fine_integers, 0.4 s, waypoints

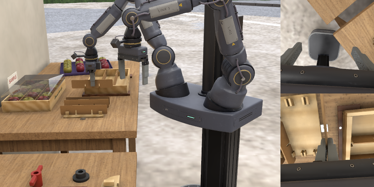R 272 -495 81, 0 0 -100, -71 -70 0, 3. L 445 -8 233, 0 0 -100, 0 -100 0, 110. Base. Camera 1301 898 578, -67 -68 -31, -71 71 -3
27164,-49549,8127,-28943,12140,-43,251,44514,-830,23322,-31396,1,34,11000,0,0,0

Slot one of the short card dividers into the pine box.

14731,-58194,9885,-28951,12152,-20,50,44541,-849,23316,-31405,1,37,11000,-1,4,4
